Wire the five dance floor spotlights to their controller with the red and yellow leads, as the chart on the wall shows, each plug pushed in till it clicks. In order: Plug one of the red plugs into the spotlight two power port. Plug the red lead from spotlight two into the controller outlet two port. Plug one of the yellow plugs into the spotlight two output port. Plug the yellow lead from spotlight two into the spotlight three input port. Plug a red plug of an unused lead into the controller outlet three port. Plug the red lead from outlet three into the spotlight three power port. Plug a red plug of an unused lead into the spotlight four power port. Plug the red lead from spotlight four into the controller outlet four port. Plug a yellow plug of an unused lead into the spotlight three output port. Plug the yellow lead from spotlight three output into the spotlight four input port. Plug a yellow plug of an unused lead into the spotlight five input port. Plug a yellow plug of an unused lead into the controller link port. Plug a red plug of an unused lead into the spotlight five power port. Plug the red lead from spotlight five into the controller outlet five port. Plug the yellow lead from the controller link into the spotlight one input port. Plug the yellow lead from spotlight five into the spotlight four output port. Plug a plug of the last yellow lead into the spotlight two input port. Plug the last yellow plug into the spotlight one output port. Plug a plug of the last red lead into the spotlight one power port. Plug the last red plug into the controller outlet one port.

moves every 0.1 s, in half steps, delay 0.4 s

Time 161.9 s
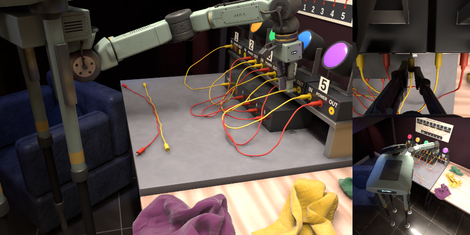C526 R588590487518598502520499402012e505552536

R519502507
R521502508500498496500
R521502508
hold
R519502507
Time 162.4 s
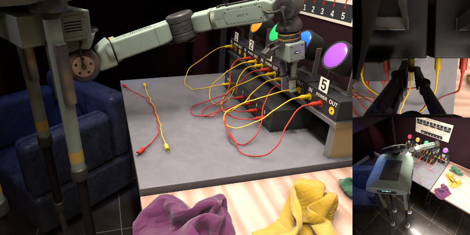C526 R590590487518598502520499402012e506552533

R519502507501500493500
hold
hold
R509502505e496490511
R500502504501500493514
R499502503
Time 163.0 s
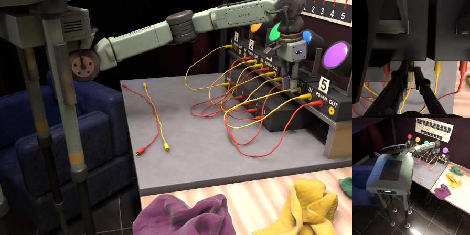C526 R591590487517598502520499402012e507553532

hold
hold
R497498499
R486490498
R471478493
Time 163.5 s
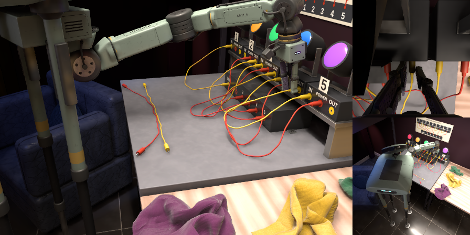C526 R591591488520598503520499402023e506552535

R449468490500504500500
R430466486501512502500
R407478478501530502500e469486558
R384494471499550503500e467496568
R373506467499560503500e467508568
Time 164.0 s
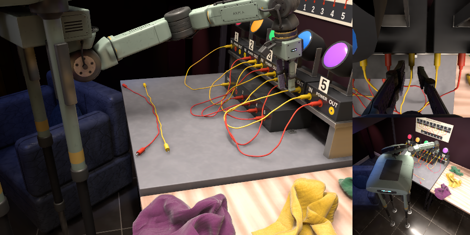C526 R587588487521598503520499402026e505550537

R371510466499564503500e470516560
R367518463502570504500e475522551
R371522466502568504500e482528539
R370530464502568504500e488534532
R372538465500568504500e492538526
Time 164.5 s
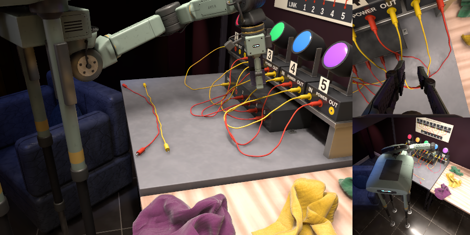C526 R560585480520598496483499401026e497548552

R375546466502570504500e497540519
R380552467502568504500e504542509
R380556467502566504500
R384560467499564503500
R399566471499552503500
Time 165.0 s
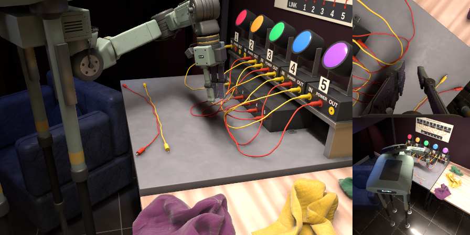C526 R526592472514598487429500429026e492555563

R419570477501538502500
R450562485501520502500
R473546493e503518497
R488524497499502503500
hold
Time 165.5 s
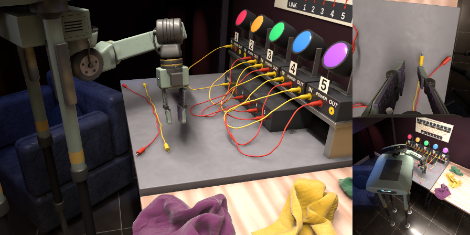C526 R497608464505598483403501474026e494567563

hold
hold
R502512499
R502524499
R502532499
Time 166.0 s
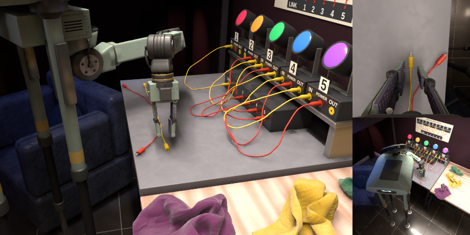C526 R492616463503598482402500480026e495572562

R502534499
R502530499
R500524500499500498474
hold
R500504500
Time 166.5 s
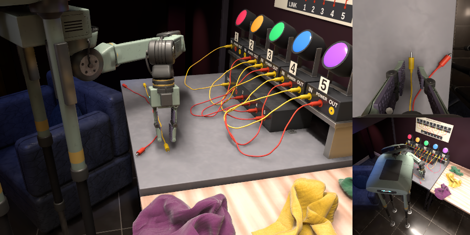C526 R492621463503598482402499480026e495574562

hold
hold
hold
R500498500
R500484500
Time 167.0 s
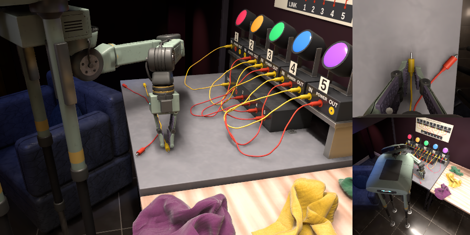C526 R492625462504598482402500480013e495577563

R501464502
R502436505
R504412509500496500500e495446502
R511400524503490501500e487440510
R520396544503484501500
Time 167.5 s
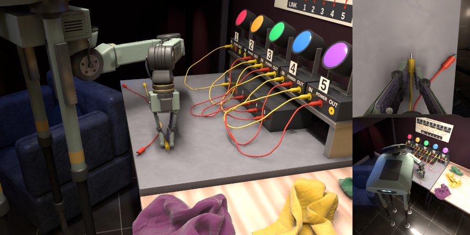C526 R492623462504598482402500480012e495576563

R530408567500478500500
R539424588499470498500
R547446604500464500500e418476572
R549464609502460499500e403462572
R553474617502458499500e402474566
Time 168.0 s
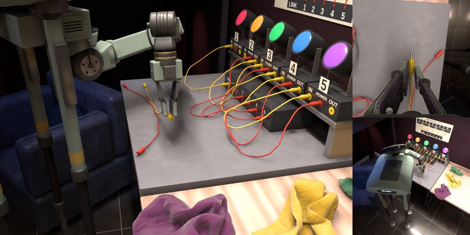C526 R495599469505598483404501472012e492565565

R552478619502458499500e412488553
R552484619504458498500e408472544
R554486620504456498500e414470534
R553488617503458497500e433488526
R554490620503456497500e449500519
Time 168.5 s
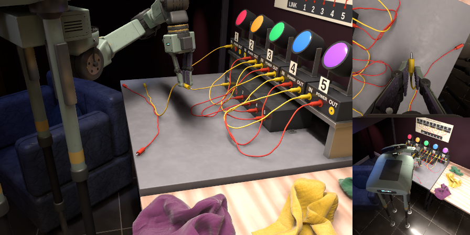C526 R508587497511598485418501442012e471559583

R553494619504456498500e462498513
R553498619502458499500e469498510
R553502619502458499500e476496506
R554504620504456498500e486500504
R554506616504458498500e496496500
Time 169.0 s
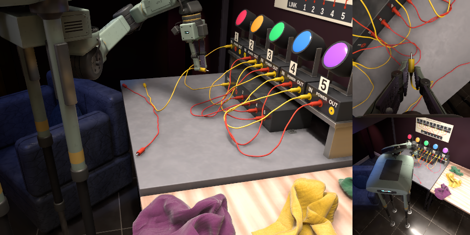C526 R522584528517598492447503415012e452555591

R554508614504458498500e504496498
R555510618504458498500e509494496
R555512613504458498500e521496493
R560512609504460498500e534500489
R565514600504466498500e545498484
